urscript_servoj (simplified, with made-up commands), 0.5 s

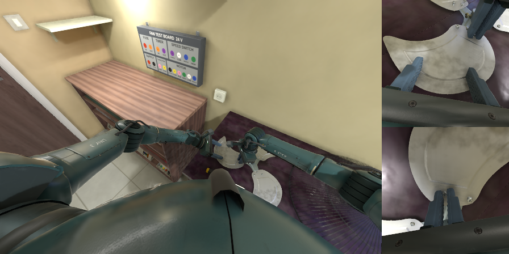R joints 51 31 -79 77 -121 73 -57, 467 -178 769, 0 -1 -100, 97 25 -1, 8. L joints 58 9 -110 46 -9 29 -111, 503 -67 768, 12 -82 -55, -99 -14 0, 72. Torso joints 470. Base. Head 11 49. Camera 102 16 1395, 65 13 -75, 20 -98 0
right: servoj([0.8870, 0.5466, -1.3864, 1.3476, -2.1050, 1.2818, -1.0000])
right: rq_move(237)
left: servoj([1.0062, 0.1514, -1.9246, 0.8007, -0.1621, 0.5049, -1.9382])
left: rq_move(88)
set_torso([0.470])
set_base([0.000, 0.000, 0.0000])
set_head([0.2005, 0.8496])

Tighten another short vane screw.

right: servoj([0.7812, 0.5166, -1.2152, 1.3322, -2.2034, 1.3414, 0.0805])
right: rq_move(243)
left: servoj([0.9901, 0.1205, -1.9538, 0.7449, -0.1736, 0.5114, -1.9237])
left: rq_move(87)
set_torso([0.468])
set_base([0.000, 0.000, 0.0001])
set_head([0.2012, 0.8468])
